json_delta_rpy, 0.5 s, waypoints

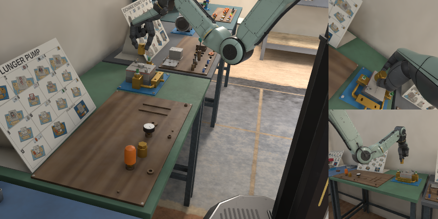R 586 -323 988, 0 1 -100, 97 -26 0, 13, tips 20 33 148, 21 77 150, 8 54 76, -13 51 67. Base. Camera 496 1088 1458, -2 -88 -48, -100 -1 6

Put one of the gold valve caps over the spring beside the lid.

{"arm": {"position": {"x": -27.4, "y": -112.7, "z": -10.6}, "rotation": {"roll": -0.2, "pitch": 0.2, "yaw": -0.6}, "grip": 0.00, "thumb": {"thumb_x": 1.7, "thumb_y": 15.6, "thumb_z": -3.9}, "index": {"index_x": 1.8, "index_y": -13.6, "index_z": -4.2}, "middle": {"middle_x": 0.0, "middle_y": 0.2, "middle_z": 0.1}, "ring": {"ring_x": 0.0, "ring_y": 0.0, "ring_z": -0.1}}}
